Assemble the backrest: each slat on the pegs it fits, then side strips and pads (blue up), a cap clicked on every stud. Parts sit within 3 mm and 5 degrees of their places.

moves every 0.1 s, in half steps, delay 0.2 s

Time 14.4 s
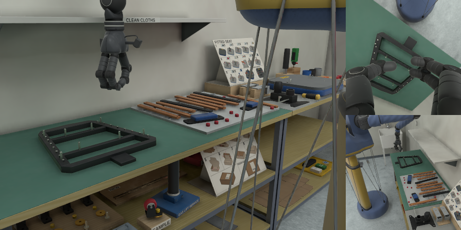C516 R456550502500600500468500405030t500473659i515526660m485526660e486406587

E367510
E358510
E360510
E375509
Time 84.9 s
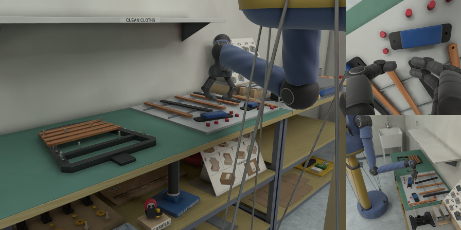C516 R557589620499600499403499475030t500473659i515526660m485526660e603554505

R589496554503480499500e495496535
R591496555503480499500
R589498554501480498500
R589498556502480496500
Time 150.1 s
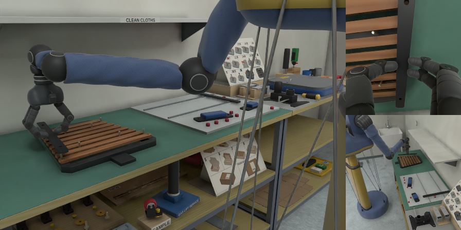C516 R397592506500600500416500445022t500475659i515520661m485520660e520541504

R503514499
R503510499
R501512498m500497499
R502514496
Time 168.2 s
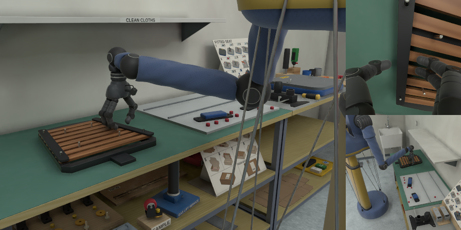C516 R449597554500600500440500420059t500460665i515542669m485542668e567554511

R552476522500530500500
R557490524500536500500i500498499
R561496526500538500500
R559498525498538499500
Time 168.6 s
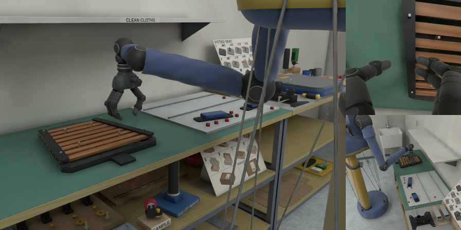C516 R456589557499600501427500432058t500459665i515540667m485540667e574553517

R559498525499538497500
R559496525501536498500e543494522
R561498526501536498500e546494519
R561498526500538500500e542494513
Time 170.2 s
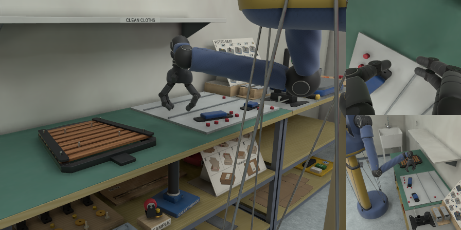C516 R509589582499600500408500539058t500459665i515540667m485539667e613548524

R561498526500536500500
R560498523500538500500e525498483
R560496523501538498500e523498480
R557496524501536498500e518500480
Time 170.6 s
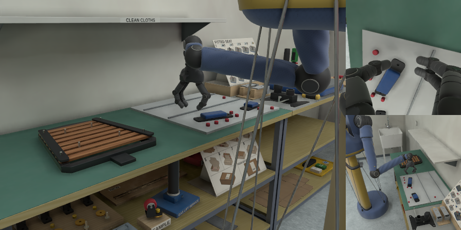C516 R522589588499600500423500564058t500459665i515540667m485539667e621546523

R555498523501532498500e514500480
R548498520501528498500e510502483
R539498516501524498500e507502485
R530498512500520500500
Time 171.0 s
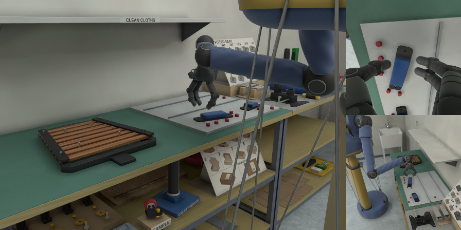C516 R535589594499600500444500583058t500459665i515540667m485539667e626546518

R521496507500512500500
R512496503501506498500
R504498500
hold
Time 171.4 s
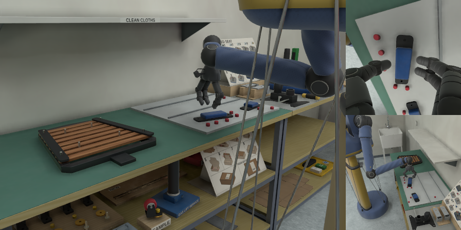C516 R542589597499600499456500590058t500459665i515540667m485539667e627546516

hold
hold
hold
R510506502
R519516507502500501500
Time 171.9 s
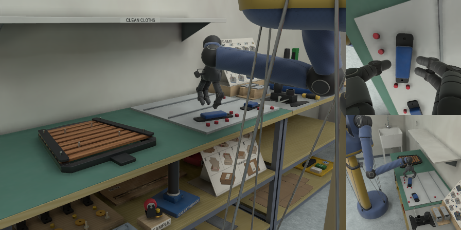C516 R542589597500600499457501590058t500459665i515540667m485539667e628546516

R521524507
R519530507
R513528506
R506524501
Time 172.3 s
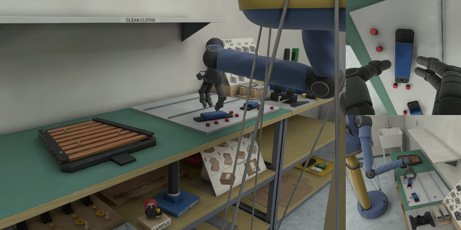C516 R545593599500600500457500590058t500459665i515540667m485539667e626547512

R501522498
R499520497
R501516498
R503514499
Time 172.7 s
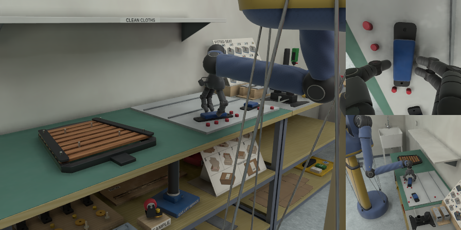C516 R547599600500600500457500590058t500459665i515540667m485539667e622549507

hold
hold
hold
Rt500504495i500494493m500495493
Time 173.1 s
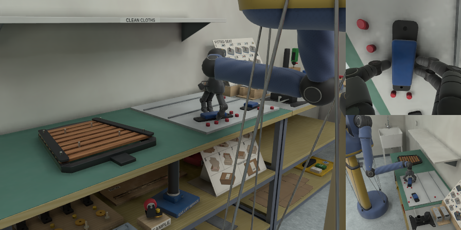C516 R547603600500600500457500590058t500459665i515540667m485539667e619551505

Rt500505494
Rm500495495
Rt500501500i500501500m500500499
Rt500501504i500498500m500498500
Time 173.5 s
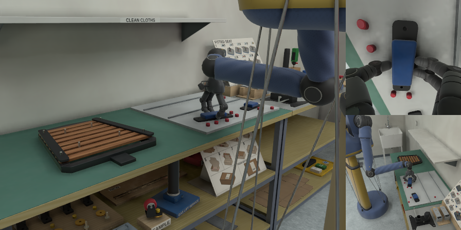C516 R547603600500600500457500590050t500463660i515535661m485535661e619551505

Rt500505503i500495500m500495500
Rt500509500i500493498m500493498
hold
Rt500509495i500493496m500493496
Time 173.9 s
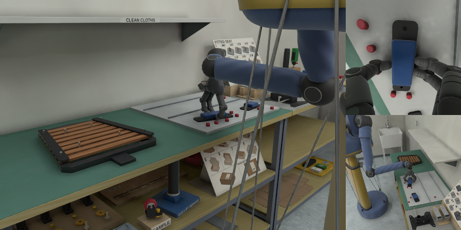C516 R547603600500600500457500590048t500463663i515534661m485534661e619551505

Rt500509495i500493497m500493497
Rt500510494i500493497
Ri500493498
hold
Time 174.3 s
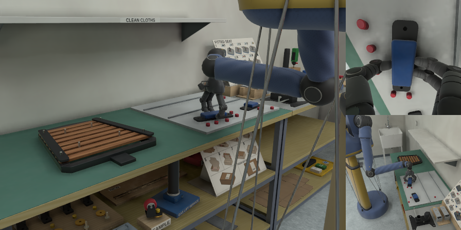C516 R547603600500600500457500590047t500464662i515533660m485533660e619551505

R501488498
R499474497
R494456493e528486530
R485442484500498500500e535480543
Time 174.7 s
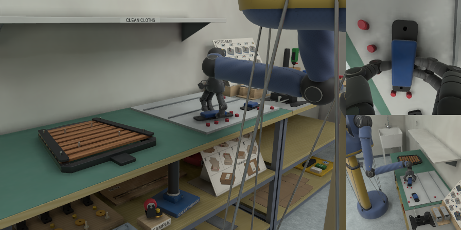C516 R547601600500600500457500591047t500464661i515533660m485533660e620550505

R465444471500496500500e525484540
R444462454500496500500e508492530
R427478442499494502500e492498523
R419490436499492502500
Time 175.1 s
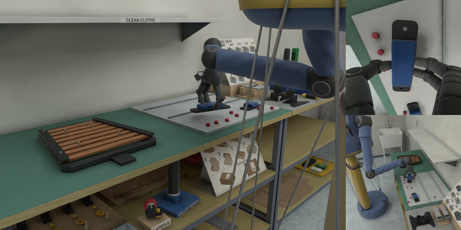C516 R541591595500600501456499590047t500464661i515533660m485533660e627547513

R416494435499492502500
R415498432497494501500
R414498434497494501500e459508517
R416496435499494502500e457508517
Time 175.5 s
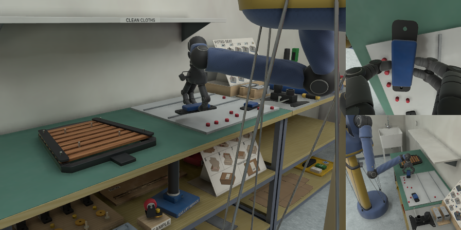C516 R523590581501600501451499587047t500464661i515533660m485533660e626546519

R416496435499494502500e453510511
R415496432498492504500e446512508
R414494434498492504500e440512506
R416496435499494502500
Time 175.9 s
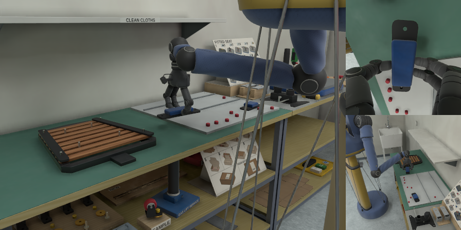C516 R505590567501600501447500585047t500464661i515533660m485533660e617547525

R416496435499494502500
R414496434499492502500
R414496434497492501500
R414496434497494503500e423512491
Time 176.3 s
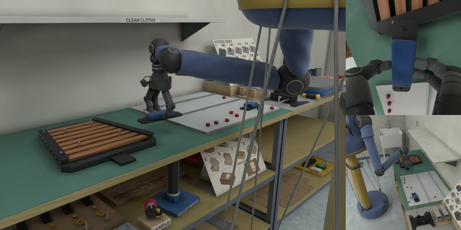C516 R486590553501600501443499582047t500464661i515533660m485533660e605548528

R415494432498494504500e424510489
R415494432499492502500t500510495m500494499
R415496432499492502500
R415496432499494502500
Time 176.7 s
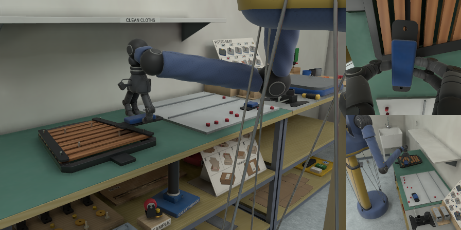C516 R467590539501600501439500579047t500464661i515533660m485533660e589550529

R418496434499494502500
R424496441499494502500
R434496448499494502500e436500473
R447498458499496502500e447500476
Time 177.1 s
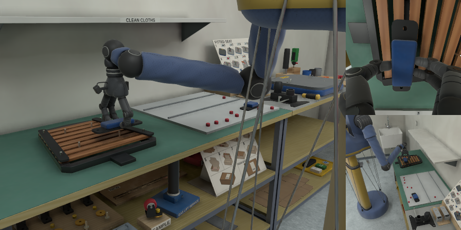C516 R449590525501600501435500576047t500464660i515533660m485534661e572551525

R462500467499496502500e463502474
R475502478e478502477
R486502487e486502483
R496500494499500502500e494502489
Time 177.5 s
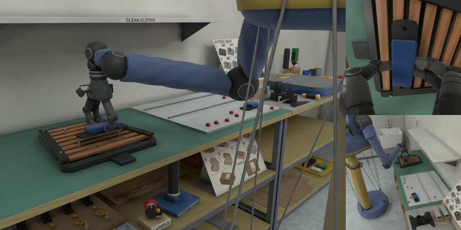C516 R438590517501600500432500574047t500464660i515533660m485534661e560550521

Re498502495
hold
R502496496
hold
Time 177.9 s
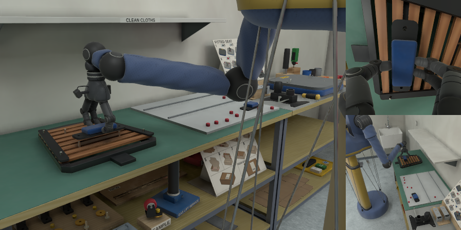C516 R437591516500600500432500574047t500464660i515533660m485534661e558551519

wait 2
R501504498504500502500
R502512496505500503500
R502514496
R501512498502500501500
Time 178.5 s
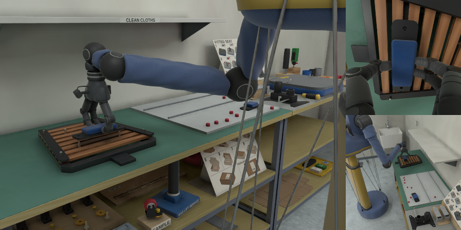C516 R437591516499600501432499573047t500464660i515533660m485534661e559551520

R501514498
R501514498
R501514498
R501512498
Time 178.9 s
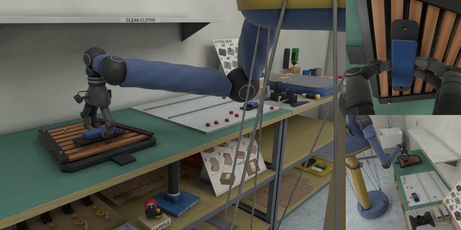C516 R437595516499600503432497573047t500464660i515534660m485534661e560551518

R502506496
hold
hold
hold
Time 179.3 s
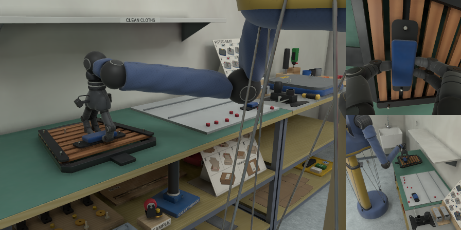C516 R437598516499600503432497573047t500464660i515534660m485534661e560552516

R501498498t500505498i500496499m500496499
Rt500501500i500499500m500499500
Rt500498502i500501500m500501502
Rt500498504i500503503m500503505
Rt500497506i500503504m500503506
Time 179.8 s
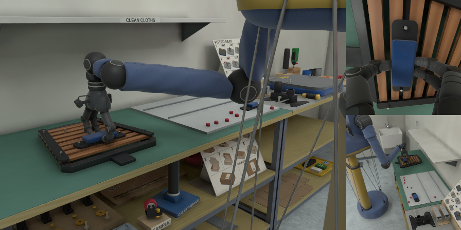C516 R437599516499600503432497573048t500464660i515534660m485534661e560552516

hold
Rt500500501i500503504m500501501
Ri500502503
Rm500501500
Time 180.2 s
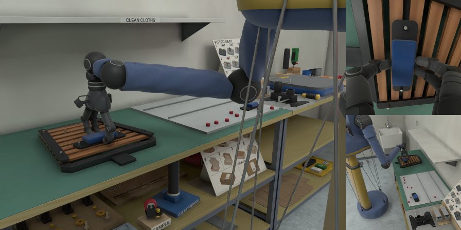C516 R437599516499600503432497573055t500460666i515537664m485538667e560552515

Rt500499499m500501500
R501490498
R501480498
R501470498
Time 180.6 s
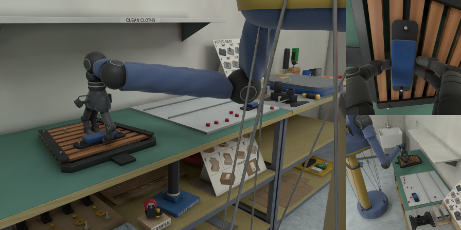C516 R437599516499600503432497573055t500461665i515539667m485538667e560552515

R503462499
R503464499
R501472498
R499482497
